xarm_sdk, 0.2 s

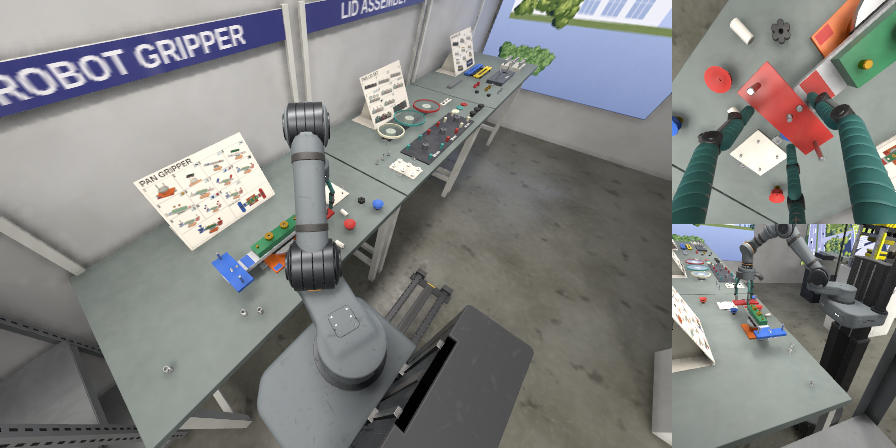R 511 -326 107, 0 0 -100, -4 100 0, 92. Base. Camera -7 113 793, 44 -47 -77, -73 -69 0
arm.set_servo_cartesian([511.0, -325.9, 106.5, -180.0, 0.1, -177.9])
arm.set_gripper_position(613)
base.move(0.0, 0.0, 0.0)

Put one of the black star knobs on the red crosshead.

arm.set_servo_cartesian([508.5, -335.6, 135.8, -179.9, 0.2, -177.4])
arm.set_gripper_position(348)
base.move(0.0, 0.2, 0.0)
